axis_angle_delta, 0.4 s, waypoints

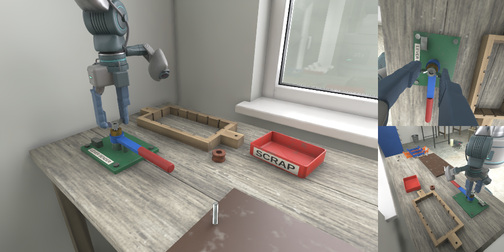R 691 118 92, 1 1 -100, 87 -48 0, 44. Camera 226 -277 333, 84 36 -42, 38 -92 -3

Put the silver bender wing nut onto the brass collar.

position: -0.8 -0.9 -0.2; rotation: -0.01 0.01 -1.00 29.7; gripper: 3.4
